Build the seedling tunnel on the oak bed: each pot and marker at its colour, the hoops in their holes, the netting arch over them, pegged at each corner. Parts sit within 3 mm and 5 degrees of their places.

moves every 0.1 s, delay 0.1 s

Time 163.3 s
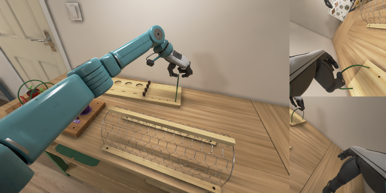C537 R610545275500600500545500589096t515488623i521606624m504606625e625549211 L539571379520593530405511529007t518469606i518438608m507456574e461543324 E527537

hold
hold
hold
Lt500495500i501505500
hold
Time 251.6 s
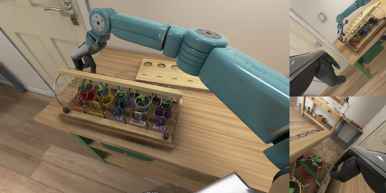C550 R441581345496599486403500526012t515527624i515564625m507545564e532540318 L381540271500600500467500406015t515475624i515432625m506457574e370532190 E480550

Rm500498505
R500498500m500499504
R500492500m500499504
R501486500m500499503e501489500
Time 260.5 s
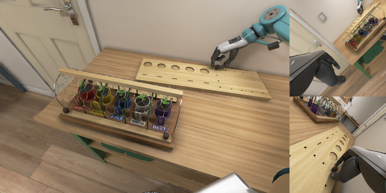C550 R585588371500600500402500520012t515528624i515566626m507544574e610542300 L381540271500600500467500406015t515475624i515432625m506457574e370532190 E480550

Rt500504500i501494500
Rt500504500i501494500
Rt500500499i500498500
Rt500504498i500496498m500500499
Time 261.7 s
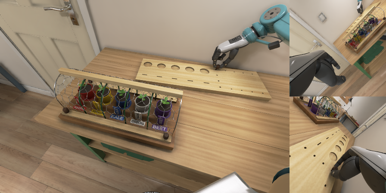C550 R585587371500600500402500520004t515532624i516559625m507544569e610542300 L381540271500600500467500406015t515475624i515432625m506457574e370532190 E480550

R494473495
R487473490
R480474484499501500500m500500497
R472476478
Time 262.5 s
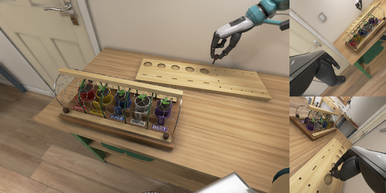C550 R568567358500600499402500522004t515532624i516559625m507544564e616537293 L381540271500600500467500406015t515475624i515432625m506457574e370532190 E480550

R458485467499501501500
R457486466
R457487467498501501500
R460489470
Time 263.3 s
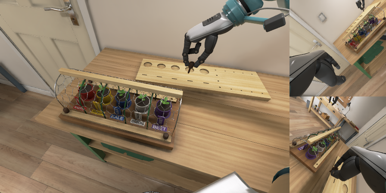C550 R533558330499600497403500525004t515532624i516559625m507544564e615535295 L381541271500600500467500406015t515475624i515432625m506457574e370532190 E480550

R481519485499500500500e498501503
R485526489
R489530492499501501500
R494528495
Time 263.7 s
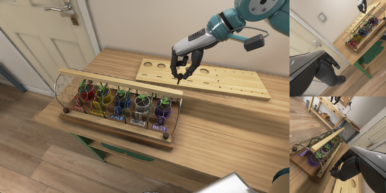C550 R526565325499600496403501525004t515532624i516559625m507544564e614536296 L381541271500600500467500406015t515475624i515432625m506457574e370532190 E480550

R498522498
R500512500
hold
hold
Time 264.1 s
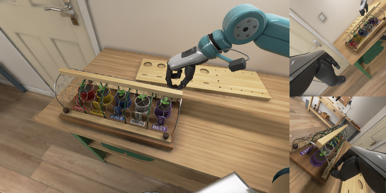C550 R524575323498600495403500526004t515532624i516559625m507544564e615539295 L381540271500600500467500406015t515475624i515432625m506457574e370532190 E480550

R500500500
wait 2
R499503498499500498500
R498507497498500496500
R498508498
R499507500
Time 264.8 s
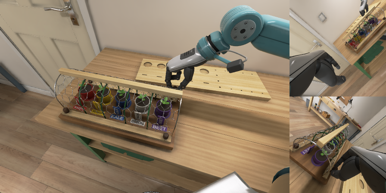C550 R524577322502600493403503526004t515532624i516559625m507544564e613539297 L381541271500600500467500406015t515475624i515432625m506457574e370532190 E480550

R500506500
R500505500
R500504500
R500503500
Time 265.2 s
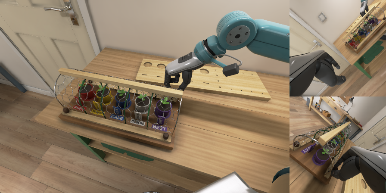C550 R524579322502600493403504526004t515532624i516559625m507544564e613540297 L381540271500600500467500406015t515475624i515432625m506457574e370532190 E480550

R499503501
R499503501
R500504501
R500504500
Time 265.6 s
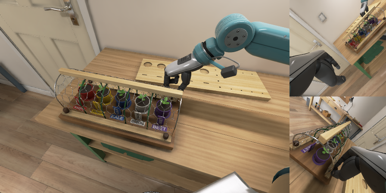C550 R524580323502600493403504526004t515532624i516559625m507544564e613540297 L381540271500600500467500406015t515475624i515432625m506457574e370532190 E480550

hold
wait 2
Rt500504499i501497499
Rt500501500i500501500
Rt500499500
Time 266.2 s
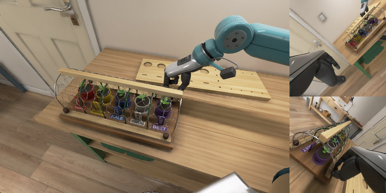C550 R524581323502600493403503526004t515532624i516559625m507544564e613540297 L381541271500600500467500406015t515475624i515432625m506457574e370532190 E480550

Rt500498500i499502500
Rt500498500i499502500
Rt500497500i499503500
Rt500494500i500507500m500500502
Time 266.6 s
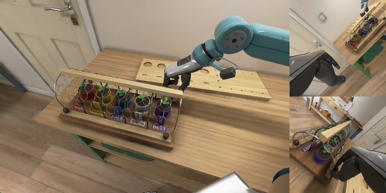C550 R524581323502600493403504526008t515530625i515561625m507544564e613540297 L381541271500600500467500406015t515475624i515432625m506457574e370532190 E480550

Rt500496500m500497504
Rm499499507
Rm499500505
Rm500501505
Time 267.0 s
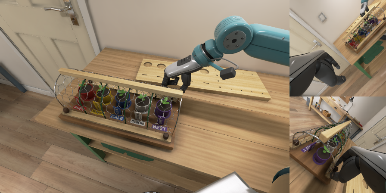C550 R524581323502600493403504526014t515526625i515567625m507542567e613540297 L381540271500600500467500406015t515475624i515432625m506457574e370532190 E480550

Rm500501504
R500496500m500500502
R500489500m500500502
R503484499501499500500
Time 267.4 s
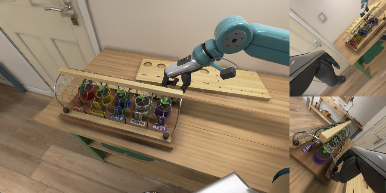C550 R524581323502600493403504526015t515525625i515568626m506543573e613540297 L381540271500600500467500406015t515475624i515432625m506457574e370532190 E480550

R508484498502497501500
R512488497504495501500
R514494496505494501500
R511498497504495501500
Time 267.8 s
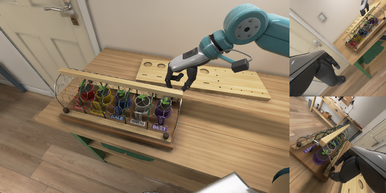C550 R526575322501600497402502522015t515525625i515568626m507543574e615538294 L381540271500600500467500406015t515475624i515432625m506457574e370532190 E480550

R506500499
hold
hold
hold
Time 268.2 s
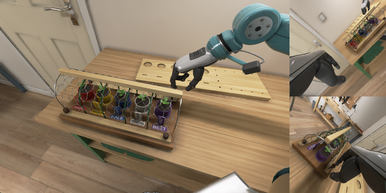C550 R529574321500600500402500517015t515525625i515568626m507543574e618538291 L381541271500600500467500406015t515475624i515432625m506457574e370532190 E480550

hold
R500505500
R500509500
R500510500
R500510500
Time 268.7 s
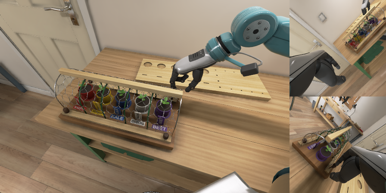C550 R529576321500600500402500518015t515525625i515568626m507543574e618538291 L381540271500600500467500406015t515475624i515432625m506457574e370532190 E480550

R500510499
R501512499i499501500
R502513499
R502513500
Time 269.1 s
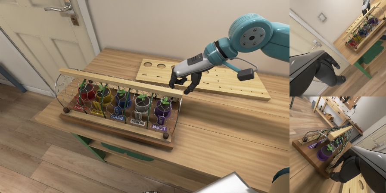C550 R529579321499600501402499517014t515525625i516566625m507543574e618539291 L381541271500600500467500406015t515475624i515432625m506457574e370532191 E480550

Ri499503501
R501507500
hold
R501506500499500499500i499504502
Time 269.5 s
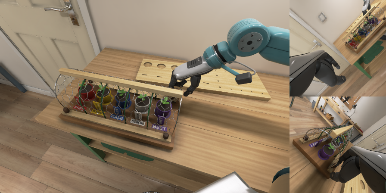C550 R529581321499600501402499517014t515525625i515566625m507543574e619539290 L381541271500600500467500406015t515475624i515432625m506457574e370532191 E480550

hold
hold
hold
R502509501i500502500
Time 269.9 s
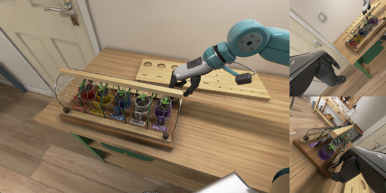C550 R529581321499600500402499517015t515525625i515568626m507543574e619539290 L381541271500600500467500406015t515475624i515432625m506457574e370532191 E480550

R502513501
R501514501
R502515500i500502500m500500501
R502514500
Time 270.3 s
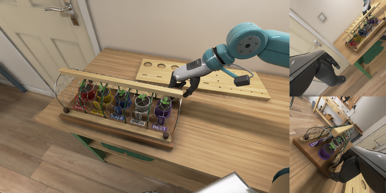C550 R529582321498600501402498517015t515525625i515568626m507543574e619540290 L381541271500600500467500406015t515475624i515432625m506457574e370532191 E480550

hold
hold
R502504500t500497500i499508501
R502495500t500493500i499514501
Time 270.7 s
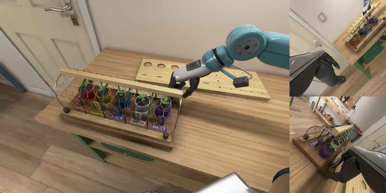C550 R529583321497600501402497517014t515525625i515566625m507543575e619540290 L381541271500600500467500406015t515475624i515432625m506457574e370532191 E480550

R501479500i499514501
R500463500i500506500
R500458500i500498500
R500461500i501495500e495489507
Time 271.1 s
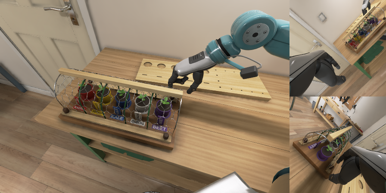C550 R529574321499600500402500517027t515519625i514580626m507543575e618538291 L381540271500600500467500406015t515475624i515432625m506457574e370532190 E480550

R500470500
R500481500
R500491500
hold
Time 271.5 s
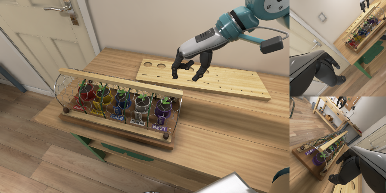C550 R530561321500600500402500517026t515518625i515575626m507543575e616535293 L381540271500600500467500406015t515475624i515432625m506457574e370532190 E480550

hold
hold
hold
hold
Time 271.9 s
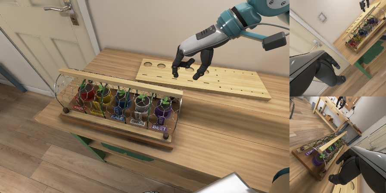C550 R529560321500600500402500517026t515518625i515575626m507543575e616535293 L381540271500600500467500406015t515475624i515432625m506457574e370532190 E480550

hold
hold
hold
hold
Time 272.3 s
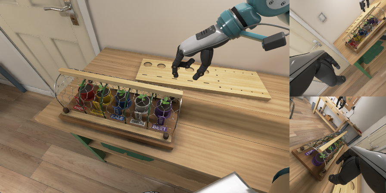C550 R529561321500600500402500517026t515518625i515575626m507543575e616535293 L381540271500600500467500406015t515475624i515432625m506457574e370532190 E480550

done
